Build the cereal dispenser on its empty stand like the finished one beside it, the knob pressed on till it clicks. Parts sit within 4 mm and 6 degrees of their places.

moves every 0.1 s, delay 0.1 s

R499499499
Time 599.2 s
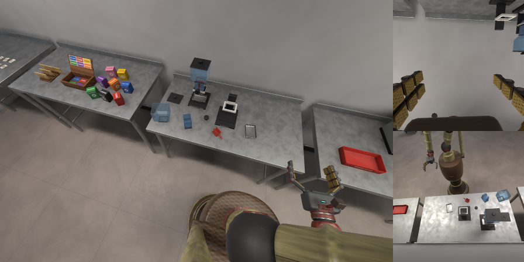C561 R617649295520511597402504520132e566544232

B501503500
B504511500
B507523500
B510534500
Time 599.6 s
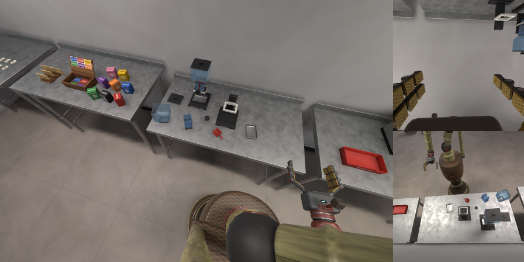C561 R616650295520511597402504520132e564545234

R495498502 B513543500
B516551500
B518558500
B519561501
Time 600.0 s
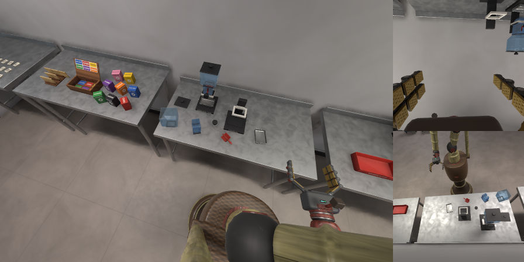C561 R617649295520511597402504520132e565544233

B520563501
B520562500
B519560500
B517555500
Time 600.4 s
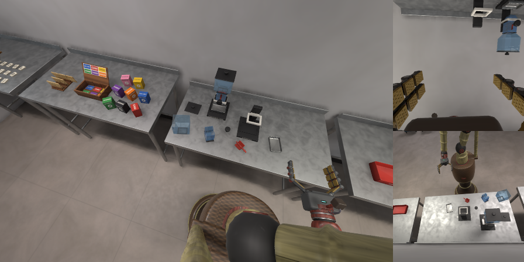C561 R618649295520511597402504520132e567544232

B514548500
B512539500
B509529500
R503499498 B506518500
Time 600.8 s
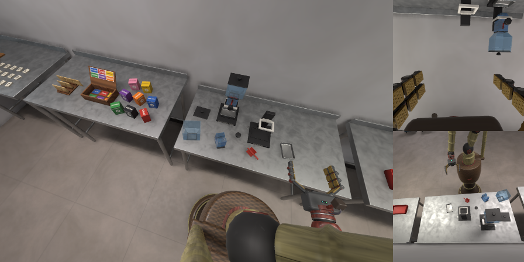C561 R618649294521511597402505520132e568544231

hold
hold
hold
hold
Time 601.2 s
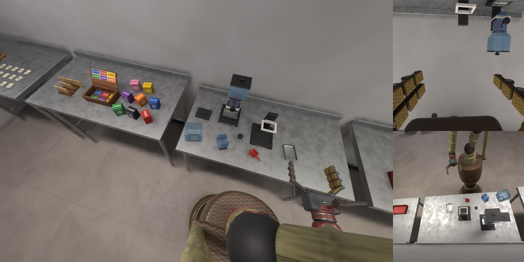C561 R617649295520511597402504520132e566544232

hold
R499498500
R500495499e501497500
R500490498e501491500
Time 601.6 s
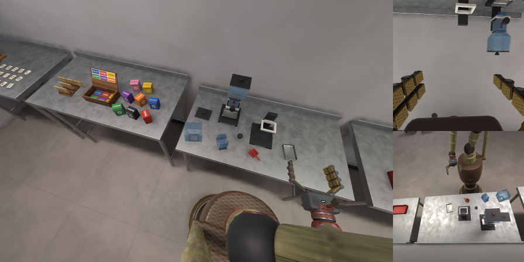C561 R618649295520511597402504520132e566544232

R500483498e501484500
R500478499e499480500
R499474499e495477501
R499473499e494476501
